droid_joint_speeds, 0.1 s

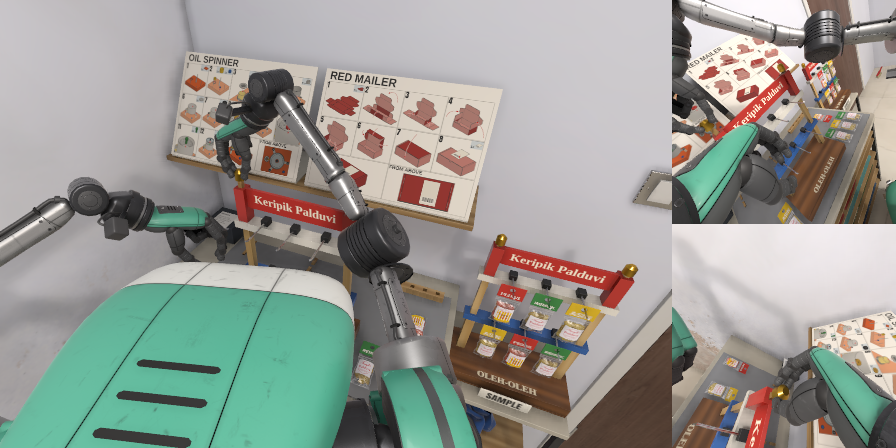R joints 111 0 -49 45 75 -93 -6, 569 44 479, 0 -1 -100, 63 77 0, 16, tips 14 30 125, 24 59 125, 6 63 125, -10 43 56, -22 42 51. L joints 121 65 -88 115 126 -61 -8, 399 98 385, -3 -24 -97, -46 87 -20, 26, tips 15 -27 124, 23 -67 126, 7 -67 126, -10 -40 66, -21 -39 59. Torso joints 290. Base. Camera -133 -67 841, 80 -12 -59, -13 -99 3

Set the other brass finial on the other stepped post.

[-0.06, 0.04, -0.01, 0.07, -0.01, 0.02, 0.01, 1.00, 0.000, 0.000, 0.000, 0.000, 0.000, 0.000, 0.000, 0.000, 0.000, 0.000, 0.000, 0.000, 0.000, 0.000, 0.000, 0.00, 0.00, 0.00, 0.00, 0.00, 0.00, 0.00, 0.73, 0.000, 0.000, 0.000, 0.000, 0.000, 0.000, 0.000, 0.000, 0.000, 0.000, 0.000, 0.000, 0.000, 0.000, 0.000, 0.000, 0.000, 0.000, 0.00]
